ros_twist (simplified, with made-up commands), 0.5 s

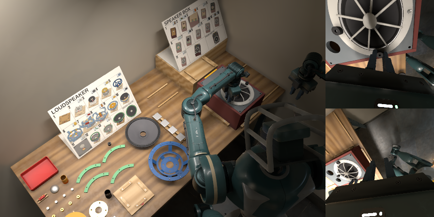R 409 -272 313, -1 -1 -100, -92 -40 1, 26. L 540 -17 165, 0 0 -100, -99 -16 0, 17. Base. Camera -392 448 1430, 58 -8 -81, -14 -99 0

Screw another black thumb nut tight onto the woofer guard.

right_twist: {linear: {x: 0.000, y: 0.000, z: 0.000}, angular: {x: 0.00, y: 0.00, z: 0.00}}
right_gripper: {position: 0.026}
left_twist: {linear: {x: -0.001, y: 0.000, z: 0.000}, angular: {x: 0.00, y: 0.00, z: -0.81}}
left_gripper: {position: 0.012}
cmd_vel: {linear: {x: 0.000, y: 0.000}, angular: {z: 0.000}}
